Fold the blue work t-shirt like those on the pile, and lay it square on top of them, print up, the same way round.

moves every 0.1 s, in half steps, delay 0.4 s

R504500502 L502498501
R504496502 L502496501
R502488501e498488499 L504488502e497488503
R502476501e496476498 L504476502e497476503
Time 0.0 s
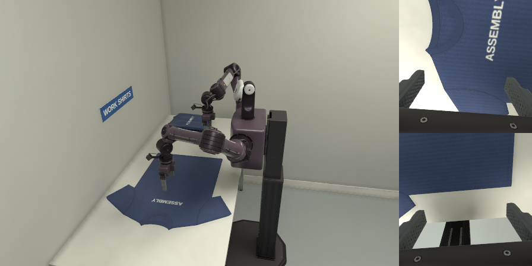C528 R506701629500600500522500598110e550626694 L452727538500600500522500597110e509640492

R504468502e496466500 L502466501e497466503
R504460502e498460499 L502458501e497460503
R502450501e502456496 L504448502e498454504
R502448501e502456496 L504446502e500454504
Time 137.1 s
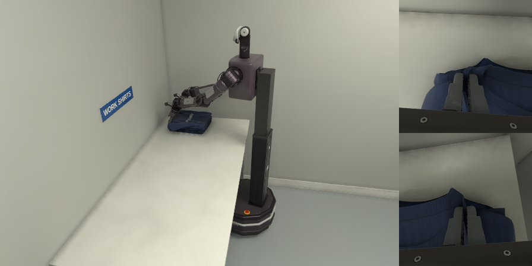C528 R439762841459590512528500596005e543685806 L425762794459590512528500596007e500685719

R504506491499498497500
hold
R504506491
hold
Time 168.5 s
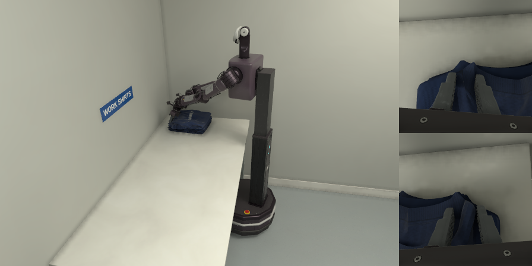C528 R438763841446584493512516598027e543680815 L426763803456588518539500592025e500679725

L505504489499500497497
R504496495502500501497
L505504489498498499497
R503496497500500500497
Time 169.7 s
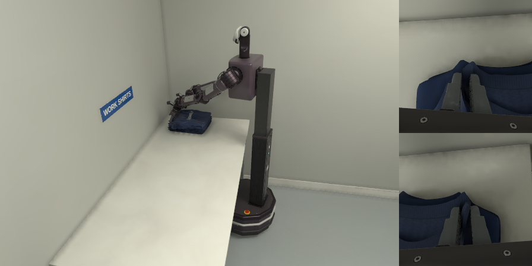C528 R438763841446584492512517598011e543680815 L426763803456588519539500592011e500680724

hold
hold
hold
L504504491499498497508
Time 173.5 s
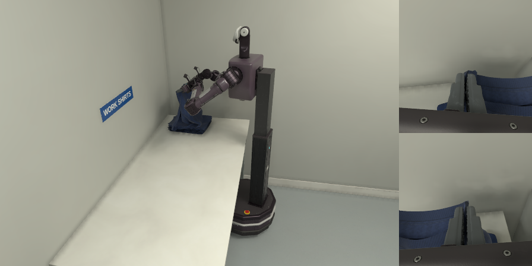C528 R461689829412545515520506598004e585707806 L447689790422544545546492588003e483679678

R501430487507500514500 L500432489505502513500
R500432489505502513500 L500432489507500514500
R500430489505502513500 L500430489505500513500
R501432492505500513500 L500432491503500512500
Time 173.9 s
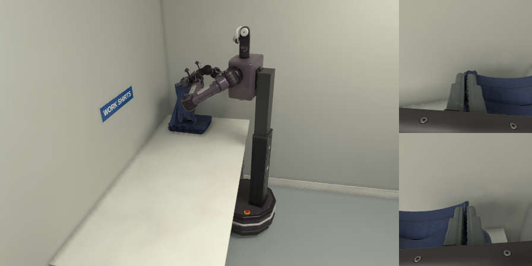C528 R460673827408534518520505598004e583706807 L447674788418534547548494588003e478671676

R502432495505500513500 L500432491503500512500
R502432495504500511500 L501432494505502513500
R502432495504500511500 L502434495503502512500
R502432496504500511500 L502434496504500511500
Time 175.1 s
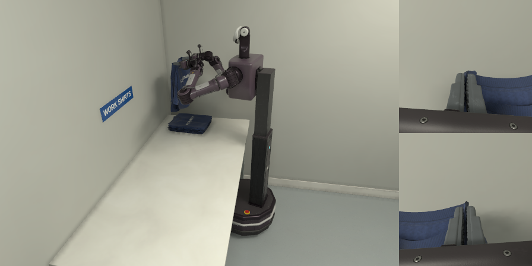C528 R459630824402508520520501598004e563698810 L445630785414508550550499587003e473659677

R499446502502500505500 L498446499504500506500
R497446501502500505500 L496446498502500505500
R498448499502500505500 L496450498502500505500
R498452499502500505500 L497454501502500505500
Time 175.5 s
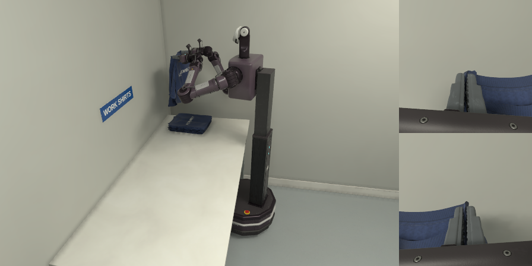C528 R458618824402502520520500598004e555693810 L444618785413503550550499587003e473659681

R500454500502500505500 L498454499501500507500
R500456500502500505500 L498458499
R498458499502500505500 L498460499501500503500
R498464499 L498464499501500503500
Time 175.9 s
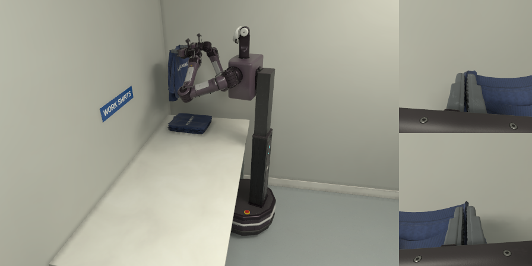C528 R457607824402499520520500598004e547687810 L443607786413499550550500587003e473659686

R500466500503500503500 L498466499502500505500
R500468500 L499468497
R500472500501502503500 L499472497501500503500
R503480499 L501482498
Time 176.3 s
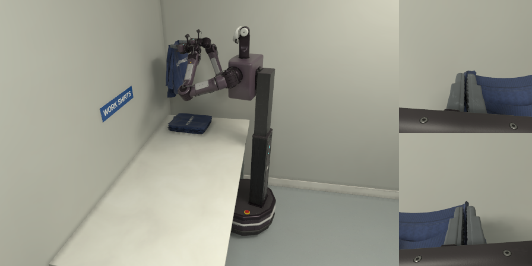C528 R455598824402495520520500598004e542681811 L442598786413496550550501587003e473658691

hold
hold
hold
hold
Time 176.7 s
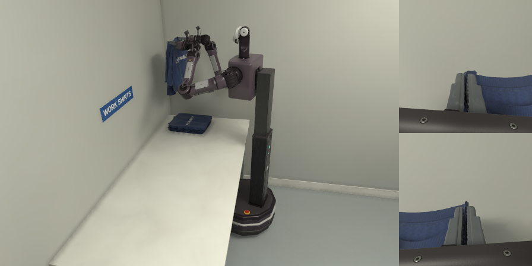C528 R455592824402493521521499598004e539677812 L441592786414493550550501587003e473656694

hold
R504500500
hold
hold
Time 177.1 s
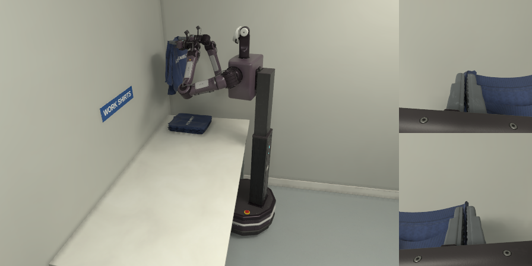C528 R455591824402493521521499598004e539676813 L441592786414493550550501587003e473656694

R503498499
hold
hold
hold
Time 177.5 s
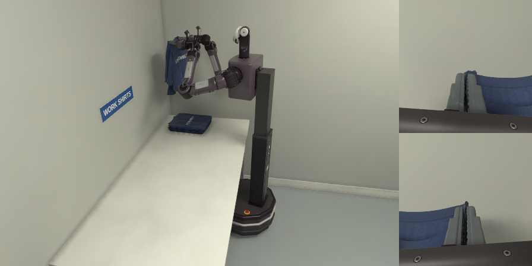C528 R455592825402493521521499598004e539676813 L441592786414493550550501587003e473656694

hold
hold
hold
hold
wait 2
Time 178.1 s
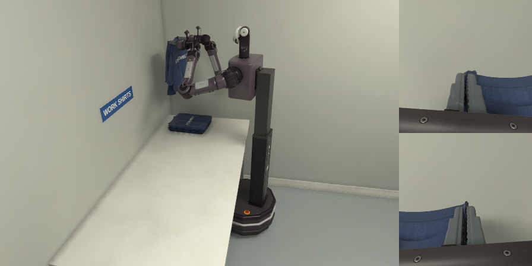C528 R454592825402493521521499598004e539676813 L441592786414493550550501587003e473656694

hold
hold
B499500501
B496498510
B490495524
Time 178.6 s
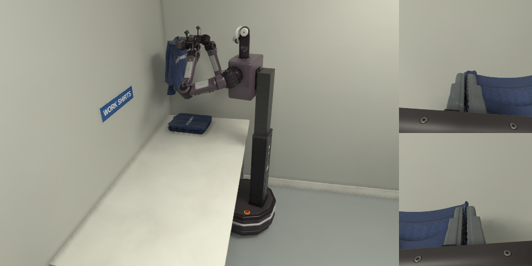C528 R455592825402493521521499598004e539676813 L441592786414493550550501587003e473656694

B484492538
B479490550
B475488560
B472487567
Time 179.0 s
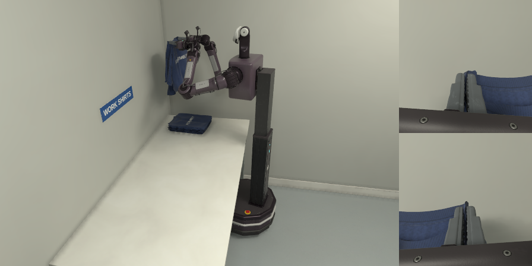C528 R453592822402493519519499598004e539676812 L440592784413494548548501588003e474656693

B471486571
B471485571
B472486568
B474487562
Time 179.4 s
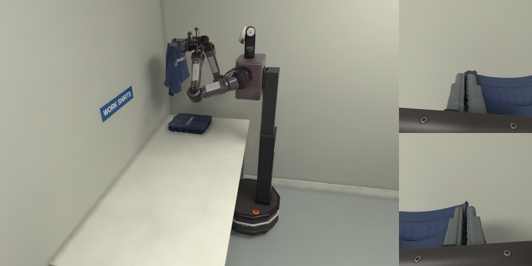C528 R451592799400493503503499600004e536676804 L445592759406493533533501594003e489656677

B478489553
B483492542
B488495529
B494498514
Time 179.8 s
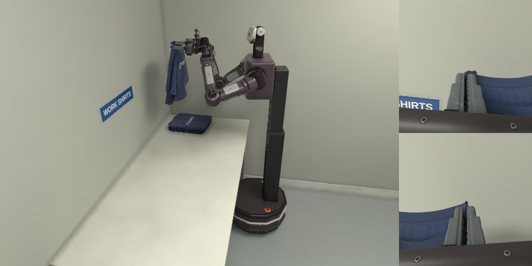C528 R452592769402493482482499598004e534676793 L455592729401493513513501599003e516656658

B497500508
B494501515
B487501530
R515492496 B480501544
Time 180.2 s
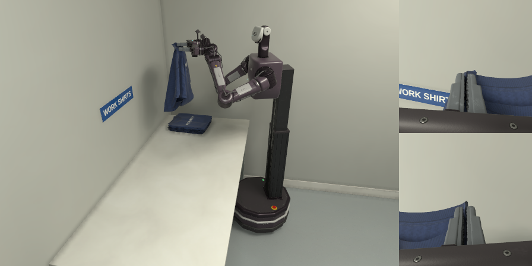C528 R456592754405493471471499596004e535676786 L463592714400493501501501600003e535657650

B474502555
B470502563
B468502569
B468501572
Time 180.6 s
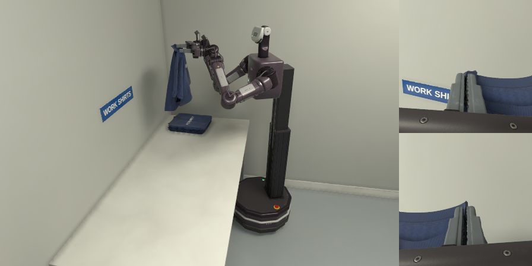C528 R456593744407493464464500593004e535676781 L466593704400494495494501600003e542656645

B469501570
B470501566
B473502559
B478502549
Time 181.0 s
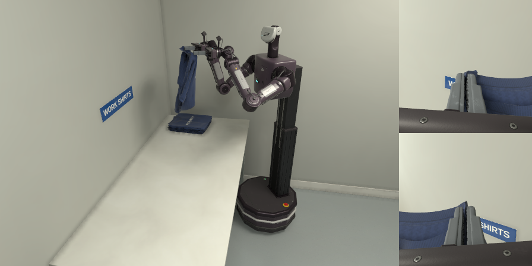C528 R473591711416493447446499584004e540676765 L491591674403493475475501597003e572656633

B484501537
B489501524
B496501510
R495500506500498500500
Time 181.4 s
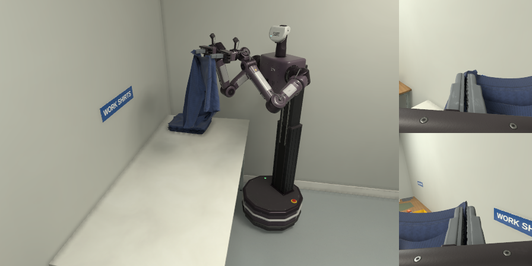C528 R492592684428493431431499573004e548676749 L516592651410493457457501590003e606656627

hold
R503498503
hold
hold
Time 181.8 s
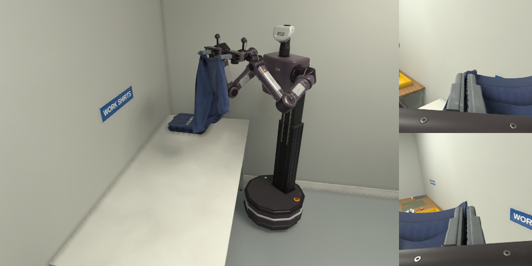C528 R499592676432493427427499568004e552676744 L525592645413493452451501587003e620657626

hold
hold
hold
hold
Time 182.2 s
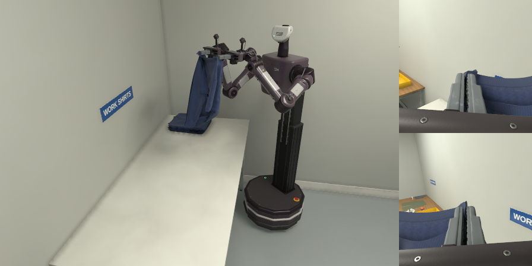C528 R498592677432493427427499568004e552676743 L524592645413493452451501587003e619656626

hold
hold
hold
hold
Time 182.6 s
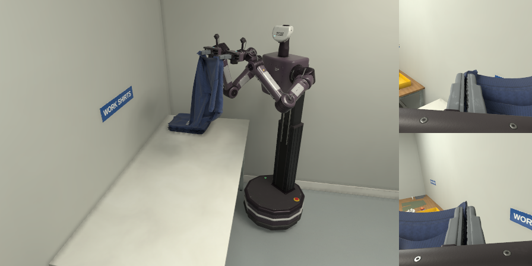C528 R498592677432493427427499568004e552676743 L524592645413493452451501587003e620656626

hold
hold
hold
L504498502
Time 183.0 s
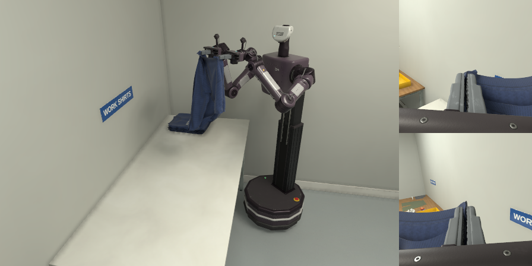C528 R498592677432493427427499568004e552676743 L524592645413493452451501587003e620656626

hold
hold
hold
hold
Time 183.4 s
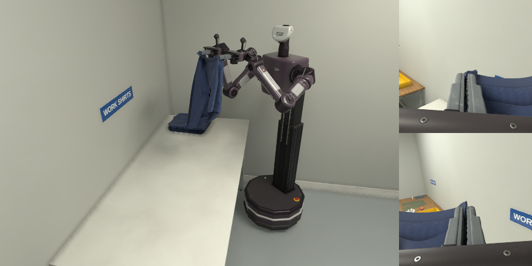C528 R498592677432493427427499568004e552676743 L524592645413493452451501587003e620656626

hold
hold
hold
hold
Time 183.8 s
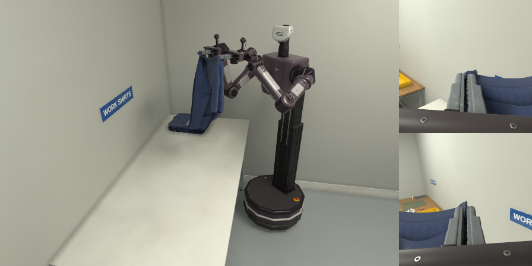C528 R498592677432493427427499568004e552676743 L524592645413493452451501587003e620656626

hold
hold
hold
hold
